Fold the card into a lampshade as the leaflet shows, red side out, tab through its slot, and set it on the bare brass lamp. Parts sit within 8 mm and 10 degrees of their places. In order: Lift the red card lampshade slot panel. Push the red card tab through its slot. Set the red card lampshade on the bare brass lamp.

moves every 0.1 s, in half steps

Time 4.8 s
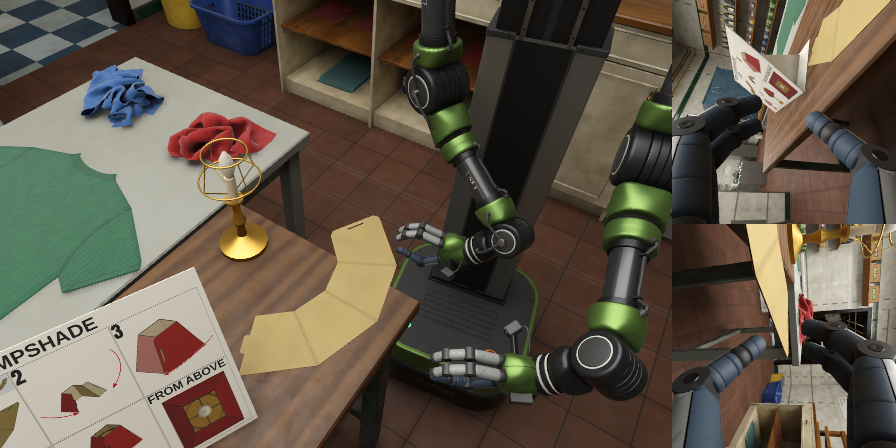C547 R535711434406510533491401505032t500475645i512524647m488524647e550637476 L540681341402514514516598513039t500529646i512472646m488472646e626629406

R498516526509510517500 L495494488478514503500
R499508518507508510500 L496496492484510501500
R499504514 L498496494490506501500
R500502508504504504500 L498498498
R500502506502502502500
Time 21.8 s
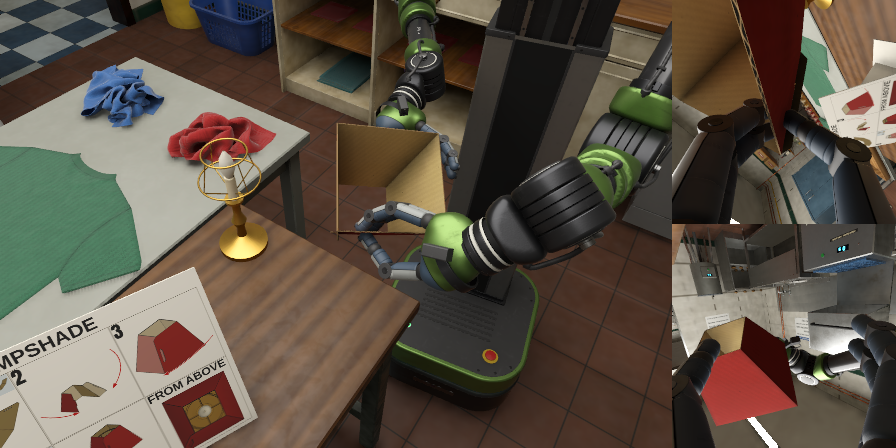C547 R531638410514519403599497513118t500432646i512567647m488567646e544614552 L509618358423533556485575435000t500506644i512494646m488494646e606619400

R495520452499500484500 L469472476551494491500
R493518449499500484500 L471472478551494491500
R491516447499498482500 L471472482551494489500
R491512443497498480500 L473472484551494489500
R488506441495498480500 L473470488551494489500
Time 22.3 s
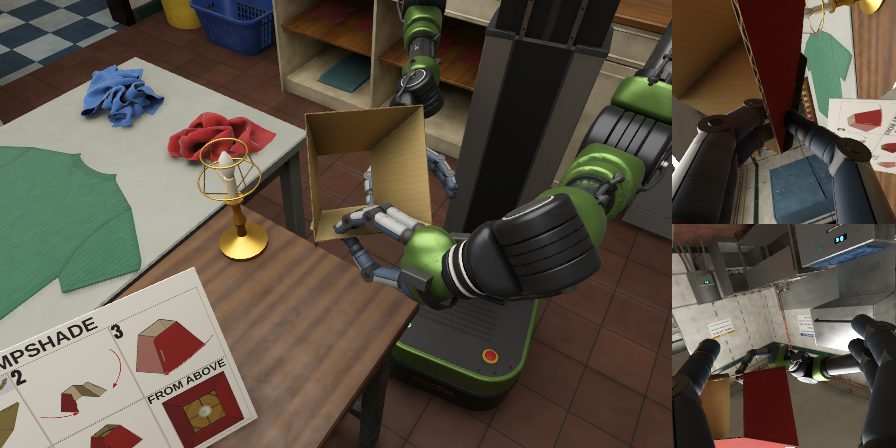C547 R529642400516517403598486514118t500432646i512567647m488567646e549622542 L503612353423517561493593464000t500506644i512494646m488494646e600609390

R486498441493498480500 L473470490551492489500
R480488441489498479500 L472468492551494489500
R474476440487496477500 L474466496551494491500
R468466440483496477500 L474464498551494491500
R461452444479498479500 L476466501549494491500t500484492m500517491
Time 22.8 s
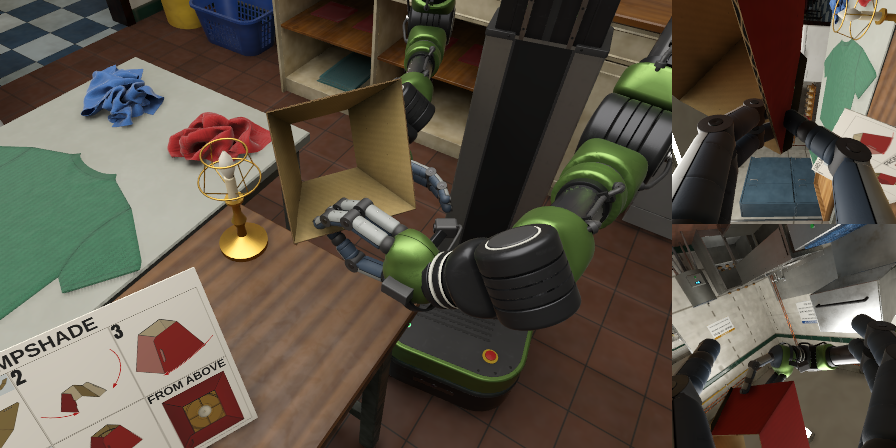C547 R526641389520509402595474517118t500432646i512567647m488567646e552629529 L498607352421503561500600494000t500506644i512494646m488494646e595600385

R455438447473498478500 L478466503547494491500
R445422455469500480500 L480468503541496492500
R436412464465500482500 L484474505534496494500
R427400476461504484500 L488478503526498496500
R421392487459506485500 L494486504518498495500
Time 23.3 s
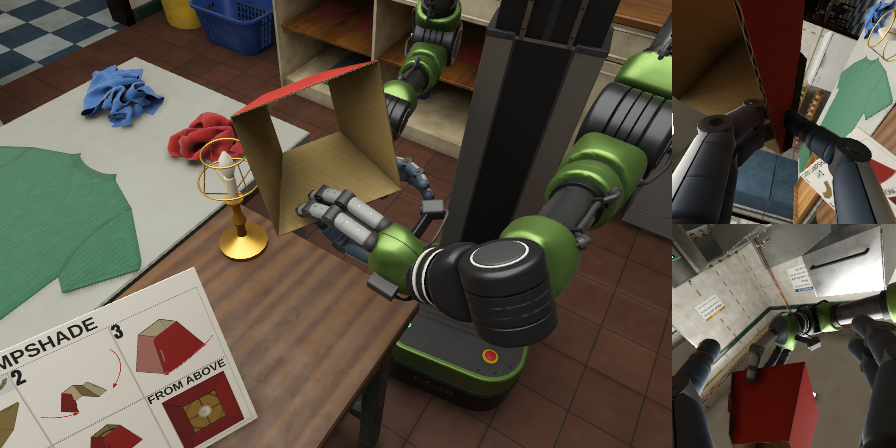C547 R514625379520485403590464524118t500432646i512567647m488567646e554633516 L493600352419490557505597525000t500506644i512494646m488494646e592595382

R416386501457508487500 L496488504512498497500
R413384513457510489500 L500492504
R410386527456512491500 L502494502504500500500
R410388537458514493500 L502496502
R415396539460514496500
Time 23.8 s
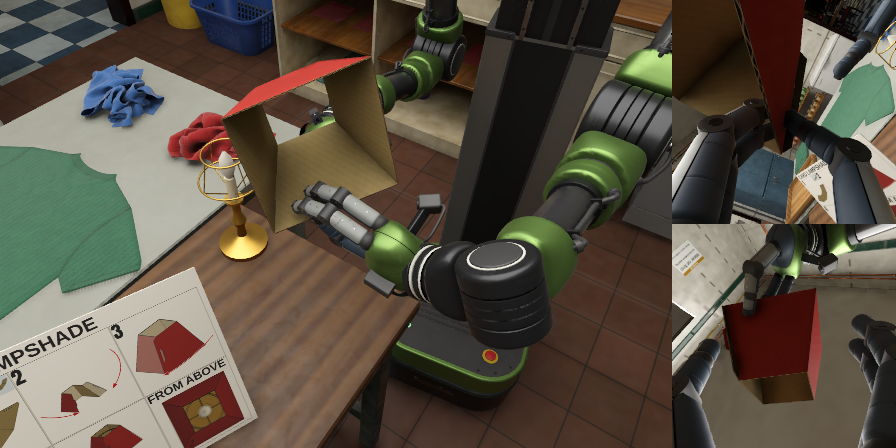C547 R497603381512457411589466529118t500432646i512567647m488567646e553636506 L492599352418487556506595530000t500506644i512494646m488494646e592594382

R424402533462514496500
R439420522468512496500
R455436509476510499500
R474458498484506499500
R490476493
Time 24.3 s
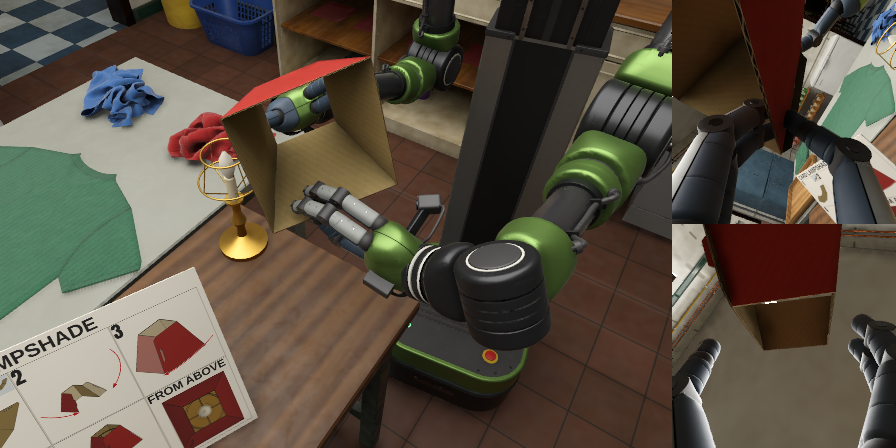C547 R485587384505440420591470528118t500432646i512567647m488567646e550637499 L492599352418487556506595530000t500506644i512494646m488494646e592594382

R498488494
hold
hold
hold
hold
